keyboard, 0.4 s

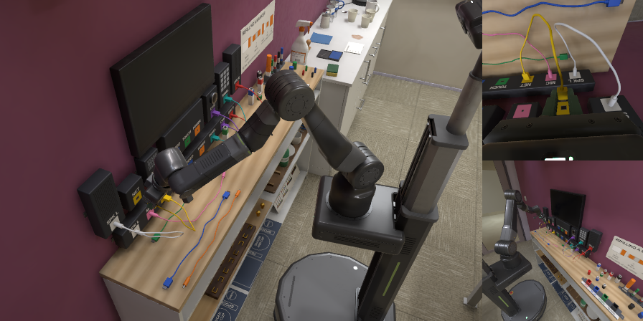R -276 929 827, -39 90 18, -42 0 -91, 19. Base. Camera 1113, 0 67 74, 100 0 0

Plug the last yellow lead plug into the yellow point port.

> a6 r1 w4 q1 x19
